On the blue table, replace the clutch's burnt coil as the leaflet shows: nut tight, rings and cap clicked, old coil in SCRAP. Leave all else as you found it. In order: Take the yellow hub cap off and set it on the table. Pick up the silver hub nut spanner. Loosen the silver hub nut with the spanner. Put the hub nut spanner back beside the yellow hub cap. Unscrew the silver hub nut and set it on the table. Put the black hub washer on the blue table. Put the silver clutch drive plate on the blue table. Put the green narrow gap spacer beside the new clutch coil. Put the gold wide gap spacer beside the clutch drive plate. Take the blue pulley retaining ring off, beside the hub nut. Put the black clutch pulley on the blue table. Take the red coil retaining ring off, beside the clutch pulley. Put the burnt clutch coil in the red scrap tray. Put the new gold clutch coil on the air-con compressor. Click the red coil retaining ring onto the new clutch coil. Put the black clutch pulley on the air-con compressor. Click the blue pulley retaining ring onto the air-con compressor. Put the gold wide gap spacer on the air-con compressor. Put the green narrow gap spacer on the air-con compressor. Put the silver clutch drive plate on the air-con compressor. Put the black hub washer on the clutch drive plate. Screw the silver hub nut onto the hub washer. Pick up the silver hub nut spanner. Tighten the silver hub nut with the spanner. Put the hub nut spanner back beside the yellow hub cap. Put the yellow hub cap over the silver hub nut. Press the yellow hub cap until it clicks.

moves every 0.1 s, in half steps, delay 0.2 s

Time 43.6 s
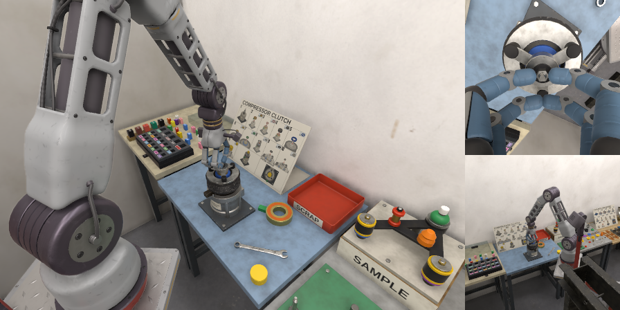C534 R481625422500600500467500406011t518487631i518514631m482506631r482493631e454488369

R498500498500486500500t500520486i500472479m500476480r500524481
R499500496500470500500t501516489i500476484m500480485r500520486
R498500491500444500500t501512493i500481489m500485490r500515491
R498500487500418498500t501511494i500483491m500487492r500513493
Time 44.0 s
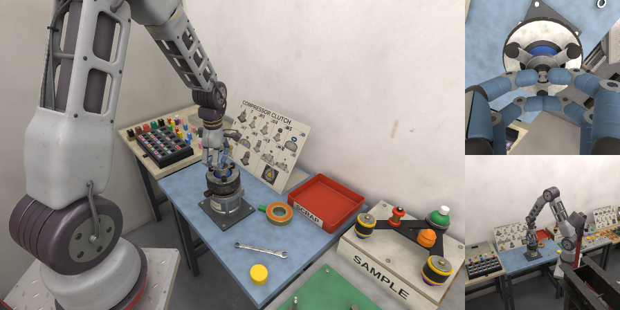C534 R481625422500600500471500404009t517488630i518513630m482505629r482495628e454488369

R503500484500398498500t500512492i500481488m500485490r500515490
R505500483500386500500t500514490i500479486m500482487r500518488
R509502483500380500500t499516488i500476483m500480484r500520485
R513502486500378500500t499518487i500474481m500477482r500523483
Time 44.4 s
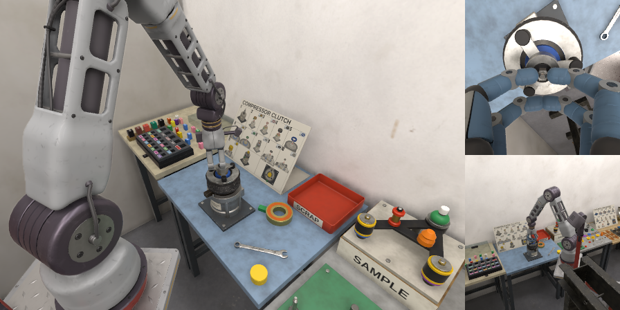C534 R481625419500600500524500403008t519488631i518513631m482505629r482495629e454487368

R516502489500378500500t500520485i500471478m500475479r500525480
R518500491500378500500t501521484i500470476m500474477r500526478
R519500496500378498500
R520502500500380498500
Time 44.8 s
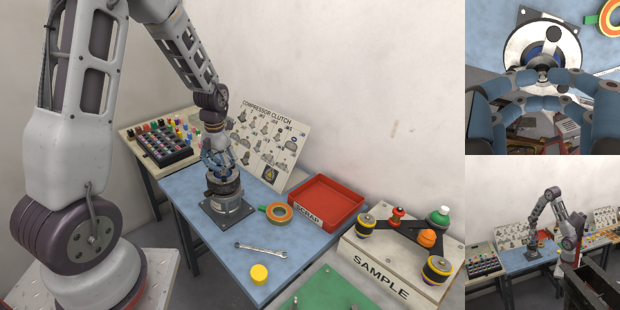C534 R483625417500600500590500456009t518488631i518513631m482505629r482495629e455486366

R519502506500380500500
R518502510500378500500
R516500513500378498500
R513500515500378498500
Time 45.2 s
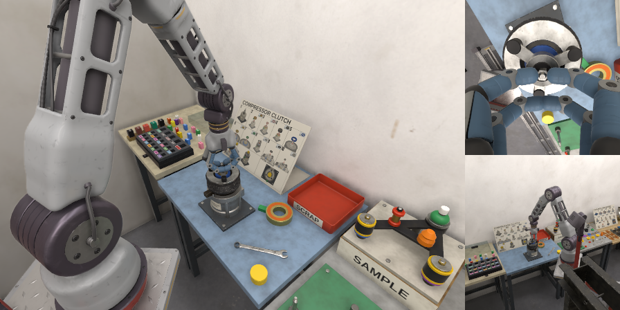C534 R487625416500600500591500541008t519488631i518513631m482505629r482495629e457487366

R509500518500378500500
R506502520500380500500
R502502519500380498500
R498500520502378498500
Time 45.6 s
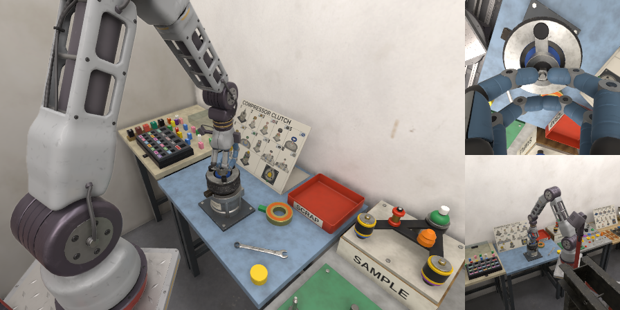C534 R489625419500600500526500597008t519488631i518513631m482505629r482495629e458488368

R492502519502378500500
R491502517500378500500
R487502514500378498500
R484502509500378498500
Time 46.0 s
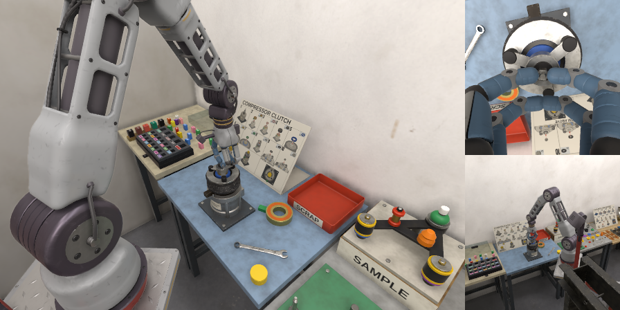C534 R489625423500600500442500582008t519489631i518513631m482505629r482495629e458489370

R483502505502378500500
R481502502500378500500t499516489i501475483m500479484r500520485
R482502497500380500500t500506497i500490496m500492496r500508496
R485502495500386500500t500499500i500499500m500499500r500501500
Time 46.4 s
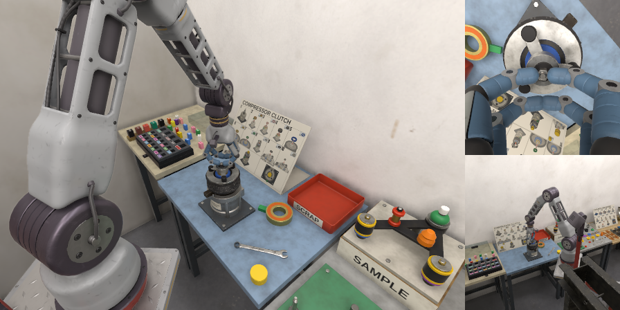C534 R486625425500600500400500508008t519489631i518514631m482505629r482495629e456489371

R487502493502408500500i500501500m500501500r500499500
R491502494502434500500t500498500
R496502497500464500500i500501500m500500499r500500499
Rt500497500i500503500m500502499r500498499
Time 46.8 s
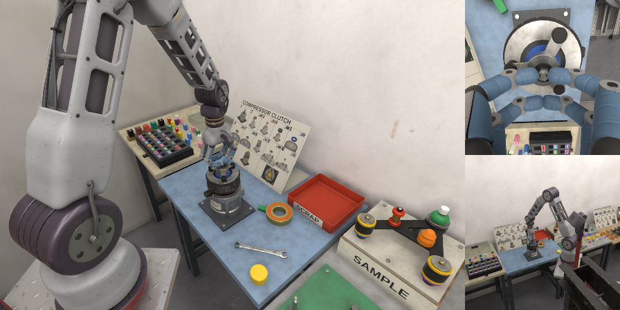C534 R482625424500600500424500435010t519488631i518514631m482507630r482494630e455488370

R500500500t500494500i500507500m500508500r500492500
Ri500507499m500510501r500490501
Rt499498500i500503499
Ri500499500
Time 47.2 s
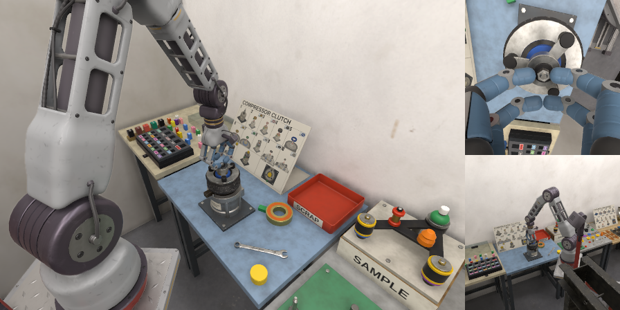C534 R482625423500600500436500423017t519484631i518517631m482509629r482491629e454488370

R500500500500502500500i500497500
R502500500500514500500m500501500
R504500503500530500500
R507500505500556500500
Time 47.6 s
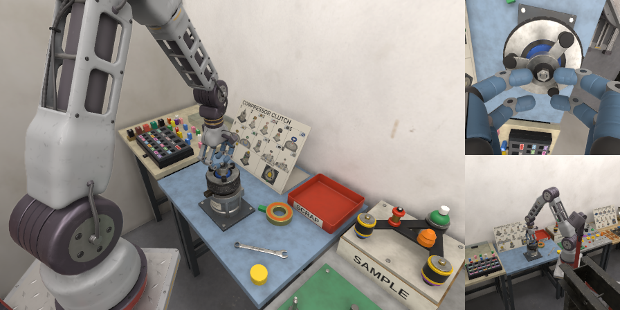C534 R482625423500600500435500424021t518482631i518520631m482517631r482483630e454488370

R511500506500582500500
R515500505500602500500
R518500503500614500500
R518500501500620500500
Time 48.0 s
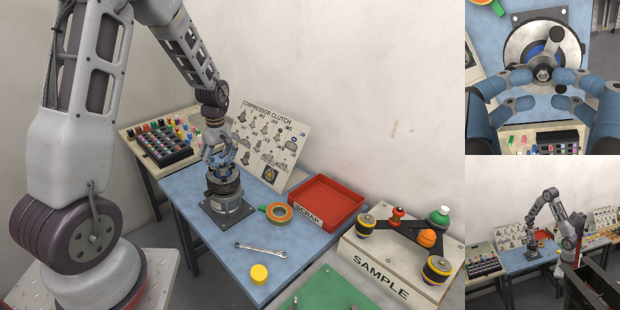C534 R483625424500600500411500454020t518482631i518518631m482518631r482483630e455489370

R517500497500622500500
R516500493500622502500
R514500489500622502500
R511500486500622500500
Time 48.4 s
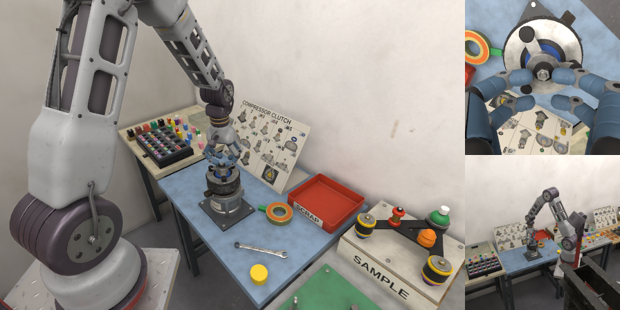C534 R487625425500600500407500536020t518482631i518518631m482518631r482483630e457489371

R507500483500620500500
R506500481500620500500
R501500482500622500500
R497500483500622500500
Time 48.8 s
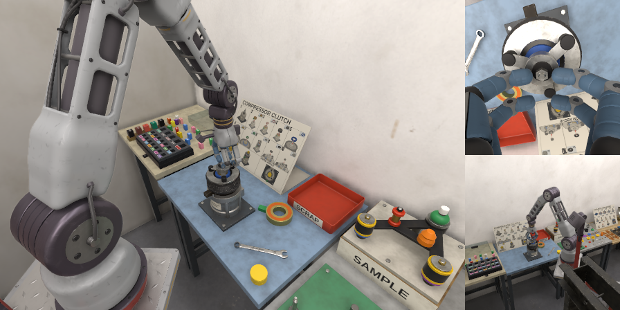C534 R489625422500600500468500595020t518482631i518518631m482518631r482483630e458489369

R493500482500622502500
R489500484500622502500
R486500489500622500500
R483500493500622500500
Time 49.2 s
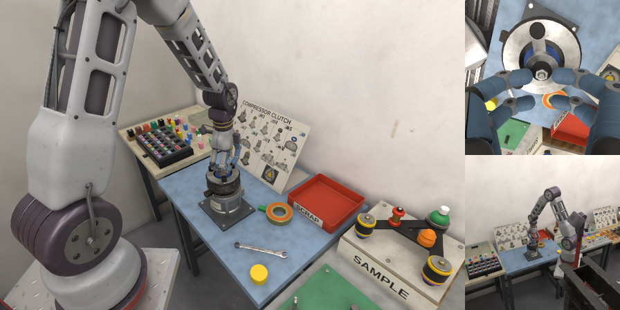C534 R489625418500600500553500585020t518482631i518518631m482518631r482483630e458488367

R483500495500622502500
R482500499500622502500
R481500502500620500500
R482500507500620500500
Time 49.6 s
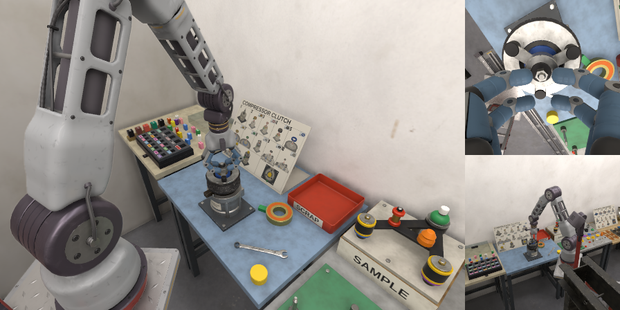C534 R486625416500600500599500514020t518482631i518518631m482518631r482483630e456486366

R484500509500622502500
R487500514500622502500
R491500517500622502500
R495500517500620500500
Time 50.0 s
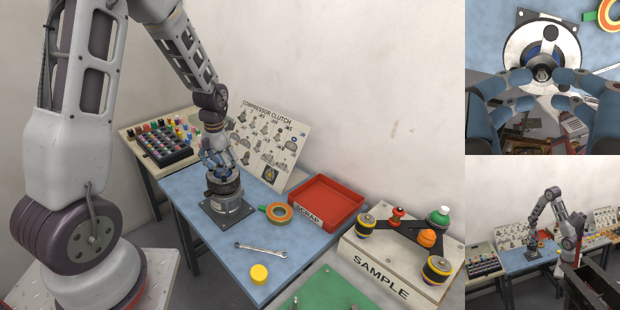C534 R482625417500600500574500433020t518482631i518518631m482518631r482483630e454486366

R499500516498614500500t500502500i500498500m500498500r500501500
R501500515500592500500t500505500i500495500m500495500r500505500
R502500511500566500500i500495500m500495500
R499500504500536500500t500504500i500495500m500495500r500505500
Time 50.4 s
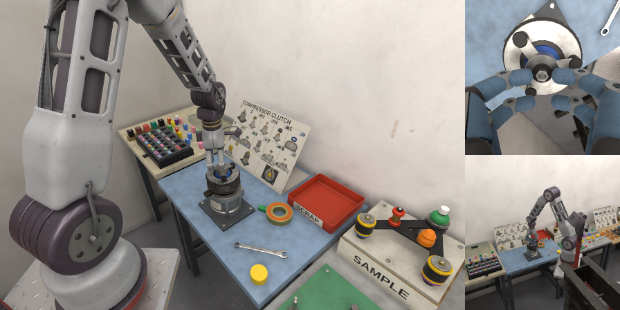C534 R481625420500600500498500400019t518483631i518518631m482517631r482483630e454487368

R500500502t500503500i500495500m500495500r500505500
Rt500498500i500500499m500495500r500505500
Ri500501499m500495500r500505500
Rm500495500r500505500
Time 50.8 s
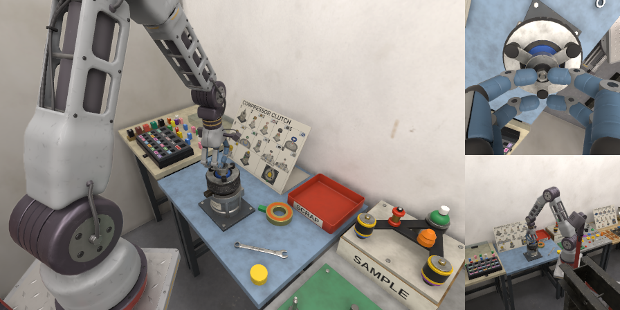C534 R481625422500600500467500406010t518487631i518513631m482511631r482489630e454487369

Rt500502499i500497499m500498499r500502499
Rt500507497i500491496m500493495r500506496
Rt500510495i500486493m500488492r500511492
R500500500500498500500t500509495i500485492m500487492r500512492
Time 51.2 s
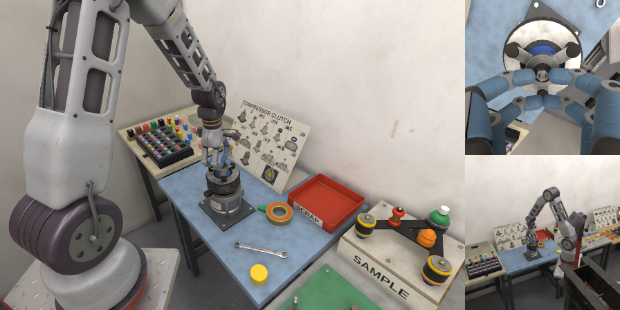C534 R481625422500600500467500406012t518486631i518514630m482507631r482493631e454487369

R500500498500486500500t500510495i500484492r500513492
R499500496500470500500
R500500492500444500500
R500502488500418500500i500484491m500487492
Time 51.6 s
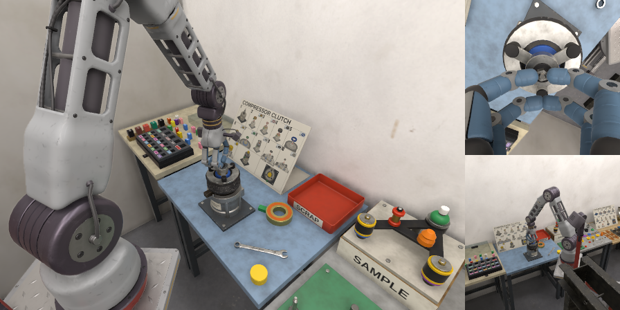C534 R481625422500600500471500404008t518488630i518513630m482506630r482494629e454487369

R503502484500398500500
R505502483500386500500
R509502483500380500500
R513502486500378500500
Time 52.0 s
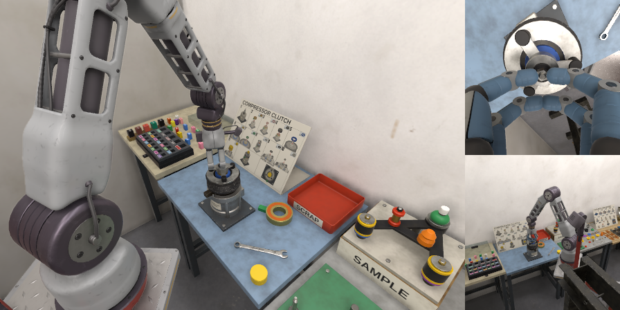C534 R481625419500600500524500403008t518488631i518513631m482506630r482494630e454487367

R516502489500378500500
R518502491500378500500
R519502496500378500500
R518502500500378498500
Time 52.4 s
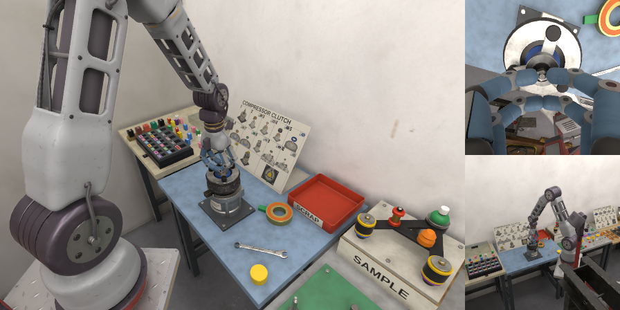C534 R483625416500600500590500456008t518488631i518512631m482506630r482494630e455486366

R520502504500378498500
R519502508500378500500
R516502511500378500500
R513502515500378498500
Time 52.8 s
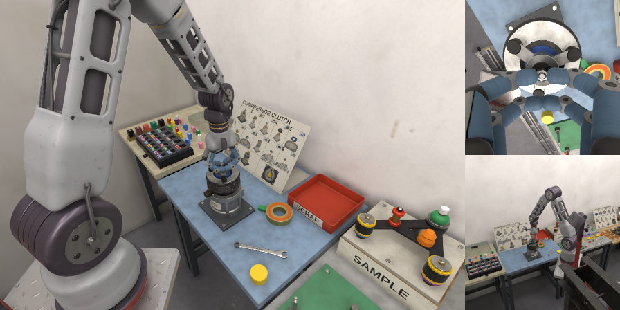C534 R487625416500600501591500542008t518488631i518512631m482506630r482494630e456487366

R509502518500378498500
R504502519500378498500
R500502518500378498500
R497502518500378498500
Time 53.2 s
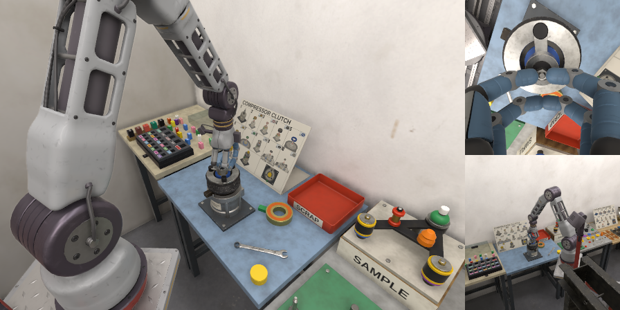C534 R489625419500600500526500597007t518488631i518512631m482506630r482494630e458488367

R493502517500378500500
R491502515500378500500
R488502512500378498500
R484502509500378498500
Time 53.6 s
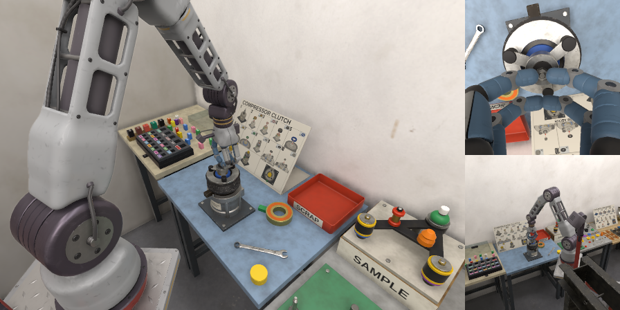C534 R489625423500600500442500582007t518488631i518512631m482506630r482494630e458489369

R483502505500378498500
R484502501500378500500t500507495i500488493m500490494r500510494
R482502497500380500500t500502499i500495498m500496498r500504498
R485502495502386500500t500499500i500499500m500500501r500500501
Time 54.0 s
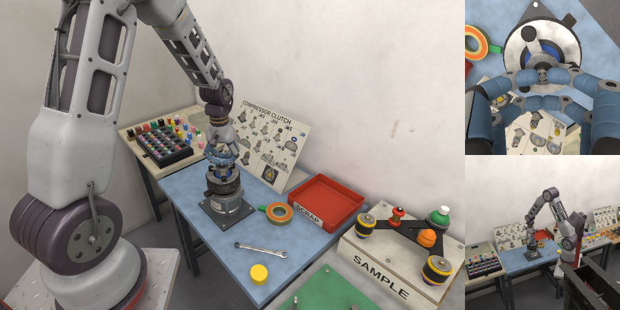C534 R485624425500600500400500508007t518489631i518513631m482506630r482494630e456489370

R487502493502408500500i500501500m500501500r500499500
R493502495500434500500t500498500
R496502497500464500500i500501500m500501499r500499499
Rt500496500i500503500m500503499r500497499
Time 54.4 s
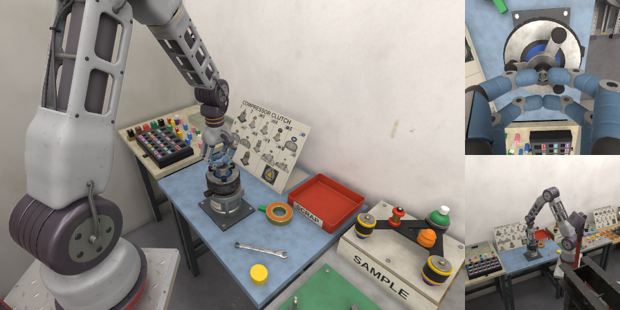C534 R482624424500600500424500435008t518488630i518513631m482507631r482493631e455488370

Rt500494500i500507500m500508500r500491500
Ri500508500m500510501r500491501
Rt500498500i500504500r500493501
R500500500500502500500i500499500
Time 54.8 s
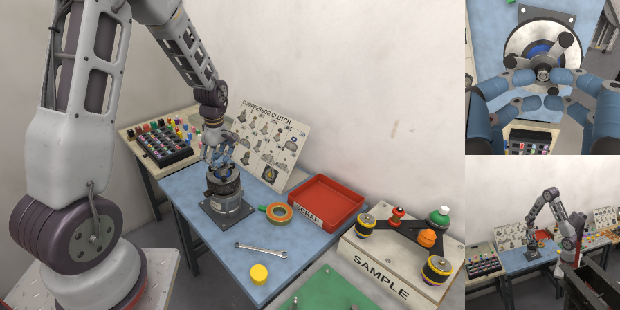C534 R482625423500600500435500424017t518484631i518517631m482510630r482489630e454488370

R502500500500512500500i500497500
R504500503500530500500i500497500
R507500505500556500500
R511500506500582500500
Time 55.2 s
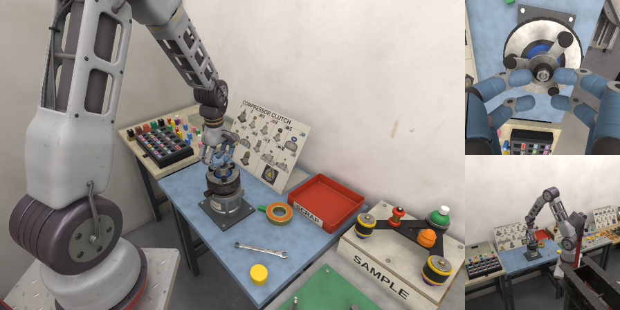C534 R482625423500600500433500426021t518482631i518520631m482518631r482483631e454488370

R515500507500602500500
R517500505500614500500
R518500500500620500500
R517500495500622502500
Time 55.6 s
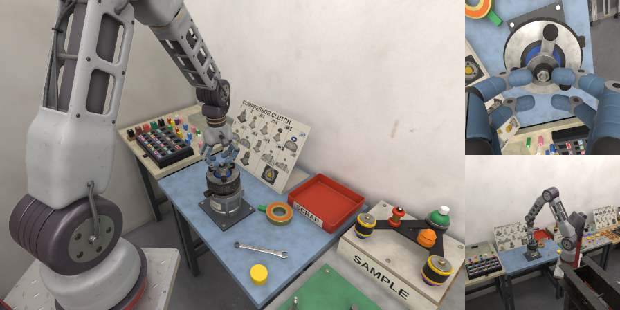C534 R484625425500600500404500472020t518482631i518518631m482518631r482482631e455489370

R516500493500622502500
R514500489500622500500
R511500486500622500500
R507500483500622502500
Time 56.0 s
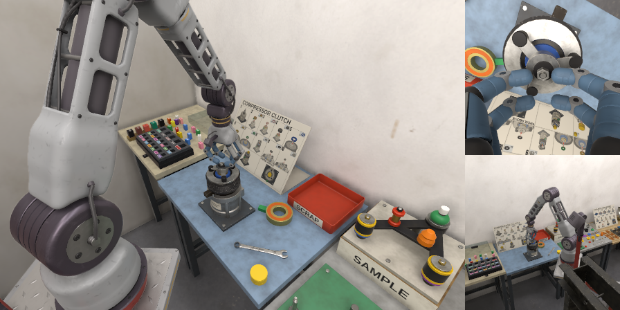C534 R488625424500600500417500555020t518482631i518518631m482518631r482482631e457489370

R503500482500620502500
R501500482500620500500
R497500483498622500500
R493500482500622502500
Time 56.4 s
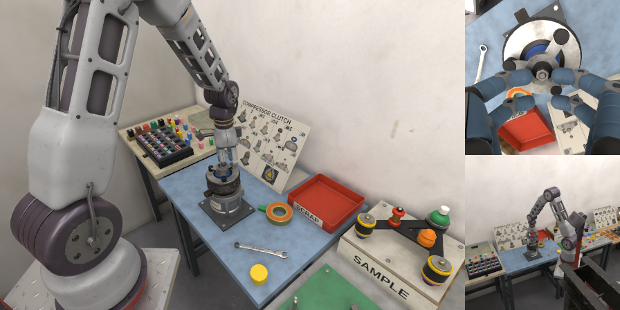C534 R489625421500600500489500599020t518482631i518518631m482518631r482482631e458488368

R489500484500622502500
R486500487500622500500
R483500493498622500500
R483500495500620500500
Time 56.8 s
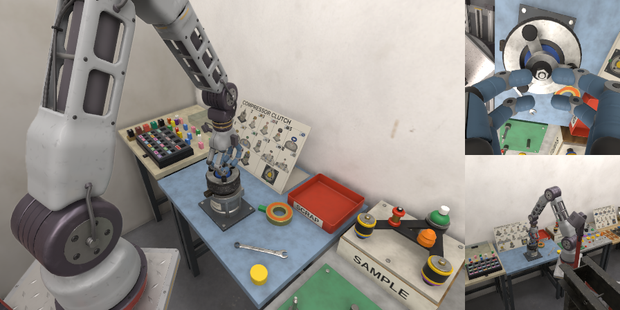C534 R488625417500600500570500571020t518482631i518518631m482518631r482482631e457487366

R482500499500622500500
R481500502500622502500
R482500509500622502500
R486500511500622500500
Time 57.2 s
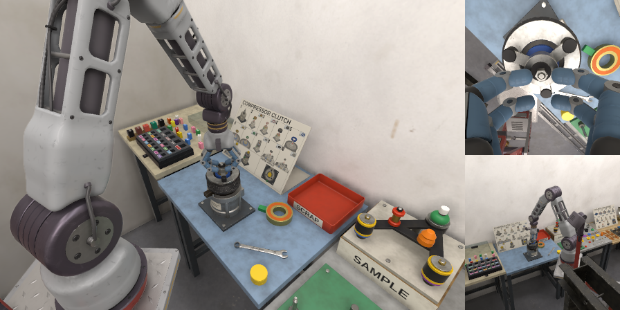C534 R485625416500600500600500492020t518482631i518518631m482518631r482482631e455486366

R487500514500622500500
R491500515500622500500
R495500517500618502500
R497500518500612502500t501502500i500498500m500498500r500502500
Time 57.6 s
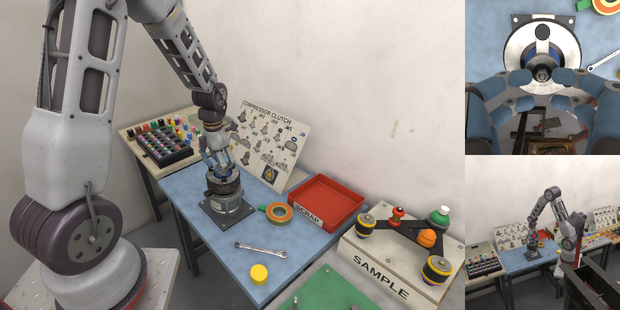C534 R482625418500600500557500418020t518482631i518518631m482518631r482482631e454486367

R499500514500592500500t501505500i500495500m500495500r500505500
R502500509500566500500i500495500m500495500
R503500505500536500500t500504500i500495500m500495500r500505500
Rt500503500i500499500m500495500r500505500
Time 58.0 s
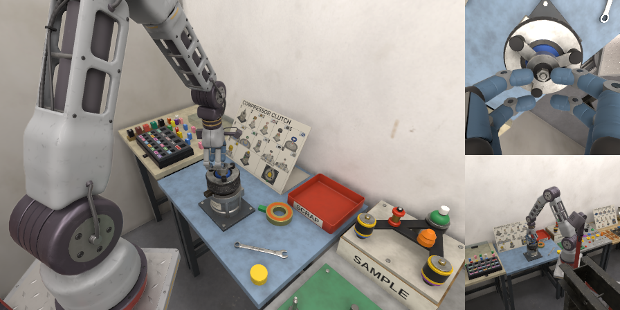C534 R481625421500600500483500401016t519484631i518516631m482516631r482484631e454487368

Rt500498500m500495500r500505500
Ri500500499m500495500r500505500
Rm500494500r500505500
Rt500503499i500496498m500497498r500502498
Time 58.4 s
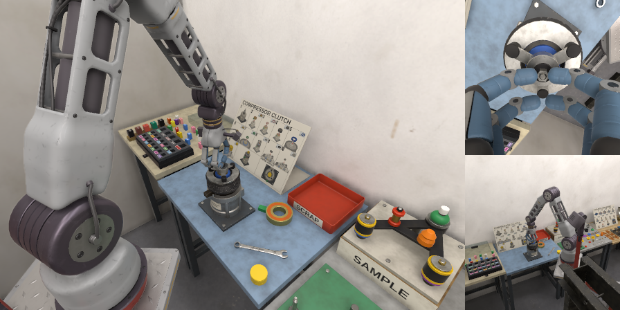C534 R481625422500600500467500406011t519487631i518514631m482510631r482490631e454487369

Rt500507497i500490495m500493495r500506495
Rt500510495i500486492m500489491r500511492
R500500500500498500500i500485492m500488492r500512492
R498500498500488500500t500509495i500484491m500488492r500513492
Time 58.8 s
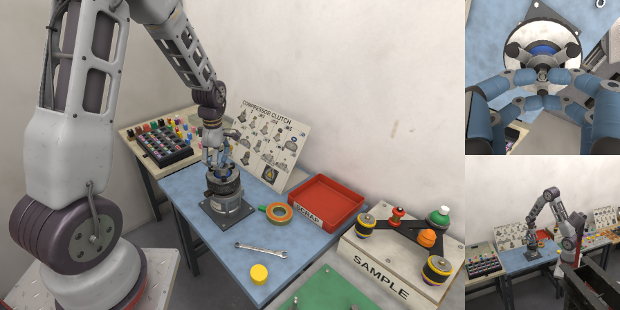C534 R481625422500600500467500405009t519488630i518513630m482506630r482493630e454487369

R499500496500470500500t500506497i500488494m500492496r500508496
R500500492500444500500t499504498i500492496m500496498r500504498
R498500487500418500500
R501500484500398500500
